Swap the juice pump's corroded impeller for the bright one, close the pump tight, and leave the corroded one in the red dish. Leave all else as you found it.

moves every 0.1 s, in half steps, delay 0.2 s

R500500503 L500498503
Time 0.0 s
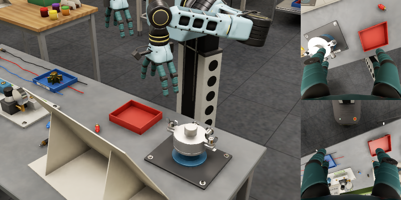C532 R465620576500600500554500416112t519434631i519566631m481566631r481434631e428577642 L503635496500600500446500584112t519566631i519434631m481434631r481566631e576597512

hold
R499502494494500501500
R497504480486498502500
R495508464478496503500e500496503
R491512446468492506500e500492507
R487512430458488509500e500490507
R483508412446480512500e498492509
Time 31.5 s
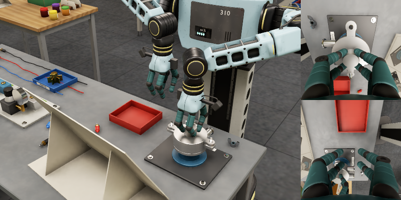C532 R506646502500600500559500581033t518475631i519524631m481524631r481476631e464564560 L527660467500600500441500420013t519514629i519485630m481486629r481514629e601587474

R500500503 L500494503
L500488503
L500476503t499479489i501535477m501534478r501466478
L502464501t499478489i501536476m501535477r501465477
L506448502t499477488i501538474m501536475r501464475
L515440504m501536475
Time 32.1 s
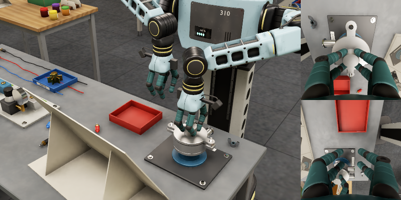C532 R506646502500600500559500580033t518475631i519524631m481524631r481476631e464564561 L527658467500600500441500419013t519514629i519485630m481486629r481514629e601586474

L545436503m501536475
R503500500 L579444504
R511500488498500499500 L616458504
R523500472497500498500 L641470505
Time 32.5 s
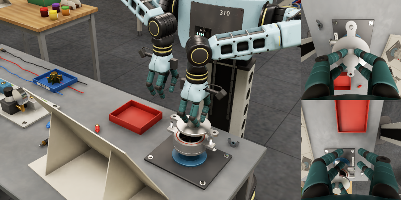C532 R506646502501600500559500580033t518475631i519524631m481524631r481476631e464564561 L532649467500600500441499419013t519514629i519485630m481486629r481514629e608582475

R541502445495500494500e532512457 L654478507
R554504423493500492500 L651482508
R566506407493500490500 L627486507e618518535
R571506398491500488500 L595490506e586514532
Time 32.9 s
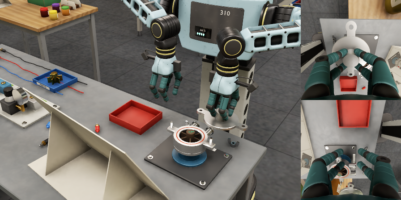C532 R511646494503600498559499580033t518475631i519524631m481524631r481476631e468565555 L555645468499600499441499419013t519514629i519485630m481486629r481514629e632582478

R572508396490500487500 L555492506e547508520
R571508398488500486500 L526494505e520502510
R565512406488500489500
R558514418488500489500
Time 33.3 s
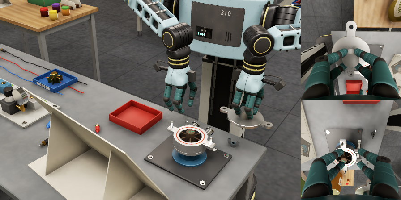C532 R523648477509599495559499581033t518475631i519524631m481524631r481476631e478572543 L568644468499600500441499419013t519514629i519485630m481486629r481514629e643584482

R543518442
R526518465 Li501538473m501536474r501463474
R512512487 Li501538473m501536474r501463474
R502506497 Li501538473m501536474r501463474
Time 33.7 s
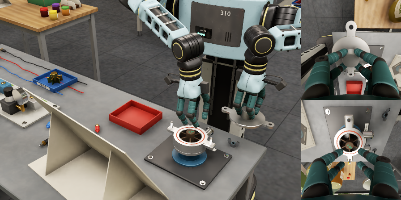C532 R530650466513599491559499581033t518475631i519524631m481524631r481476631e486579536 L568644468500600500441500419013t519514629i519485630m481486629r481514629e643584482

Li501538473m501536474r501463474
R500500503498500499500 Li501538473m501536474r501463474
Li501538473m501536474r501463474
Li501538473m501536474r501463474
Li501538473m501536474r501463474
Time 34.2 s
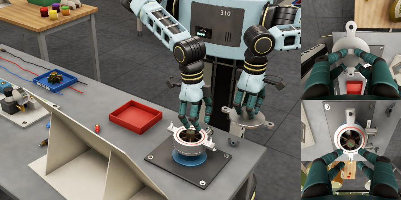C532 R531651465514599490559500581033t518475631i519524631m481524631r481476631e487579536 L568644468500600500441500420013t519514629i519485630m481486629r481514629e643584482

Li501538473m501536474r501463474
R497498508 Li501538473m501536474r501463474
Li501538473m501536474r501463474
Lt498478488i501538473m501536474r501463474
Li501538473m502536474r502463474
Li502538473m502536474r502463474
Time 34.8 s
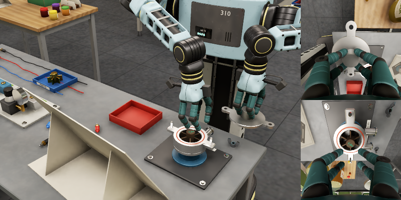C532 R531651465514598490559500581033t518475631i519524631m481524631r481476631e486579536 L568644468500600500441500419013t519514629i519485630m481486629r481514629e643584482

Li502538473m502536474r502463474
Li502538473m502536474r502463474
R498504503 Li502538473m502536474r502463474
R498514503 Li502538473m502536474r502463474
R498528503 Li502538473m502536474r502463474
R498542503 Li502538473m502536474r502463474
R498548503 Li502538473m502536474r502463474
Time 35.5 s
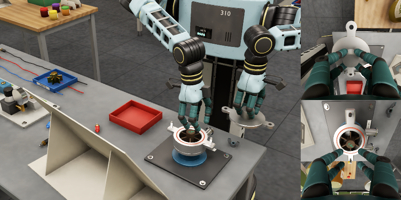C532 R531653465514598490559500581033t518475631i519524631m481524631r481476631e486580536 L568644468500600500441500419013t519514629i519485630m481486629r481514629e643584482

R498546503 Li502538473m502536474r502463474
R500536503t500511500i500490500m500490500r500510500 Li502538473m502536474r502463474
R500526503t500507498i500489497m500490497r500511497 Li502538473m502536474r502463474
R499516504t500503500i500496500m500497500r500503500 Li502538473m502536474r502463474
